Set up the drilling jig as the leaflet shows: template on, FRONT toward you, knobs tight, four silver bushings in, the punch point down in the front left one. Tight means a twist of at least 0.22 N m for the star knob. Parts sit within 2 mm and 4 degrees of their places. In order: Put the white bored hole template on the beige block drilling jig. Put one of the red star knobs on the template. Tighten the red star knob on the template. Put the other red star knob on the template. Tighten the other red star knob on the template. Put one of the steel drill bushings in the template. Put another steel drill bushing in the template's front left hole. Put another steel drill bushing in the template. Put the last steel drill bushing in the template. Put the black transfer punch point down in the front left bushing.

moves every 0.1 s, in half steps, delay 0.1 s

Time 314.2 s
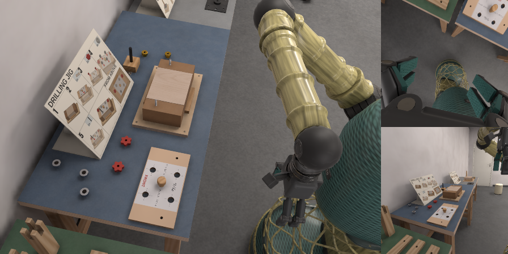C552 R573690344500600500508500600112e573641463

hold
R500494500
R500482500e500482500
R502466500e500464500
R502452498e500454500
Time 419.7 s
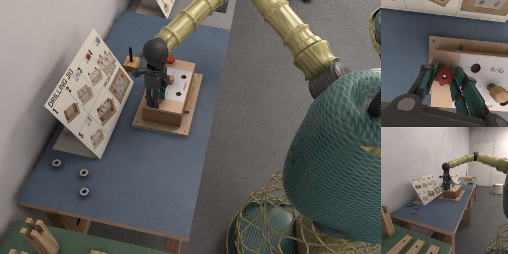C552 R487746473500600499547501588037e568665559

R500500500500602500500
R500500500500600500500e501488496
R500500500500600500500
R500500500500602500500e501486496
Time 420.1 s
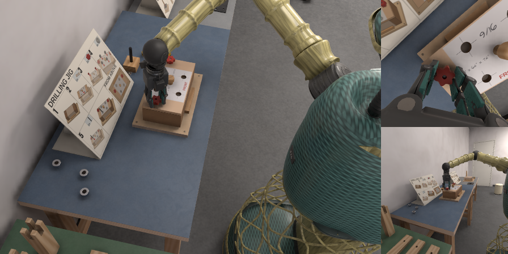C552 R488746473500600499595500532037e569661558

R500500500500602500500
R500500500500600500500e501486496
R500500500500572500500
R500500500500532500500
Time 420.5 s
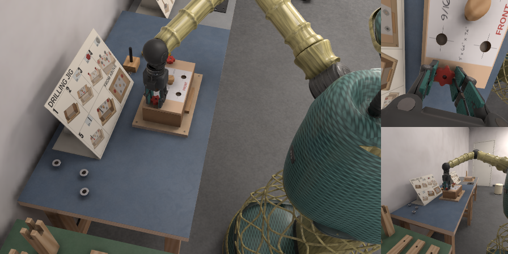C552 R488746473500600499592500460037e569658557

hold
hold
R500500500500500500516
hold
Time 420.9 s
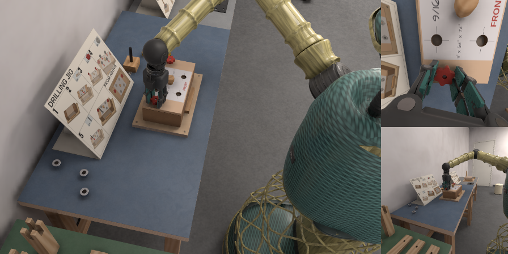C552 R488746473500600499589500454037e569657556

hold
hold
R500498498500486500500
R500498498500448500500e501510504
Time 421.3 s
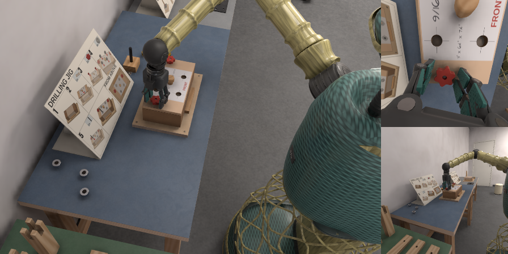C552 R488746474500600499589500455054e569657556

R500500498500416502500
R500500500500402502500e499520506
R500500498502400500500
R500500498502400500500e497520505
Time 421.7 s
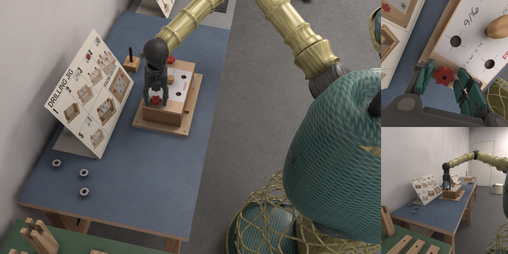C552 R487746474499600499599501515054e569660557

R500500498500400500500
R500500500500398500500e501516506
R500500500500398500500
R500500498500400500500e499514504
